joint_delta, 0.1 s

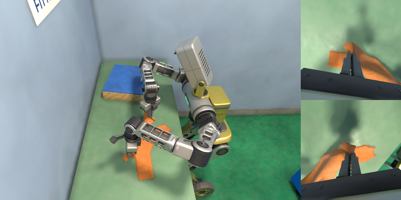R joints 112 7 -83 96 -68 97 -33, 341 44 928, 1 0 -100, -83 -55 0, 4. L joints 134 51 -123 94 -67 85 -145, 474 285 929, 14 -1 -99, -1 -100 1, 4. Torso joints 228. Base. Camera 453 848 1794, -10 -73 -68, -99 13 1

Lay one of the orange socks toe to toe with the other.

R502486505509503494511501 L497535518521488535512502 B500500500
